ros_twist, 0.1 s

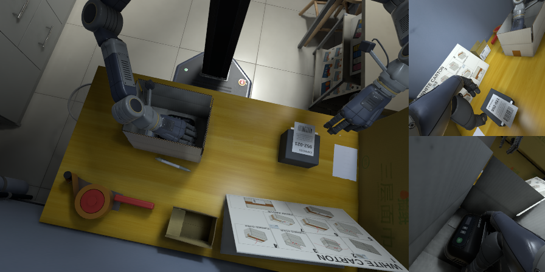R 501 -78 790, -8 7 -99, 0 100 7, 96, tips 15 -14 120, 20 111 119, 4 109 123, -13 110 119, -29 120 90. L 427 375 1002, 0 0 -100, -87 50 0, 47, tips 15 -16 124, 24 -78 125, 6 -78 125, -10 -40 66, -21 -39 59. Base. Camera 765 13 1645, -30 1 -95, -21 98 7

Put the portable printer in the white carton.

right_twist: {linear: {x: -0.006, y: 0.000, z: -0.044}, angular: {x: 0.00, y: 0.00, z: 0.00}}
right_gripper: {position: 0.094}
right_thumb: {thumb_x: 0.000, thumb_y: 0.000, thumb_z: 0.000}
right_index: {index_x: 0.000, index_y: 0.000, index_z: 0.000}
right_middle: {middle_x: 0.000, middle_y: 0.000, middle_z: 0.000}
right_ring: {ring_x: 0.000, ring_y: 0.000, ring_z: 0.000}
right_little: {little_x: 0.000, little_y: 0.000, little_z: 0.000}
left_twist: {linear: {x: 0.000, y: 0.000, z: 0.000}, angular: {x: 0.00, y: 0.00, z: 0.00}}
left_gripper: {position: 0.047}
left_thumb: {thumb_x: 0.000, thumb_y: 0.000, thumb_z: 0.000}
left_index: {index_x: 0.000, index_y: 0.000, index_z: 0.000}
left_middle: {middle_x: 0.000, middle_y: 0.000, middle_z: 0.000}
left_ring: {ring_x: 0.000, ring_y: 0.000, ring_z: 0.000}
left_little: {little_x: 0.000, little_y: 0.000, little_z: 0.000}
cmd_vel: {linear: {x: 0.000, y: 0.000}, angular: {z: 0.00}}
